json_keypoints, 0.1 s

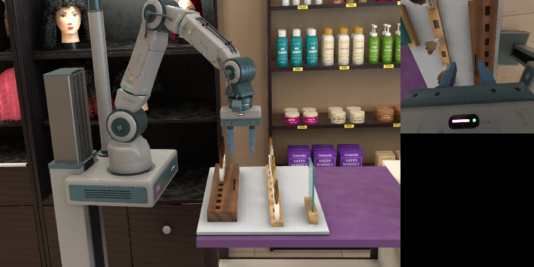R 472 -215 177, 0 -1 -100, -99 -10 0, 44. Base. Camera 659 -1633 632, -20 94 -27, 98 20 -5
{"arm": {"points": [471.6, -213.7, 296.6, 503.4, -211.4, 176.6, 440.0, -217.8, 176.6]}, "base": [0.0, 0.0, 0.000]}

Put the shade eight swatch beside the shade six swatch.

{"arm": {"points": [506.3, -256.6, 291.7, 539.0, -254.7, 171.8, 475.0, -261.1, 171.6]}}
